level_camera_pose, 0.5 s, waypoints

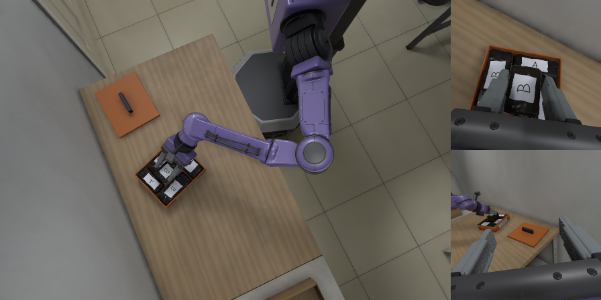R -246 826 763, -34 9 -94, -94 -2 34, 94. L -189 1023 125, -52 67 -52, -71 0 71, 50. Base. Camera 1118, 0 98 18, 100 0 0
R439707441466509406406498534094 L453756281448567448429500571050 B500500500

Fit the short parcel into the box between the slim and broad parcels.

R438707441 L452764281447567448430500571044
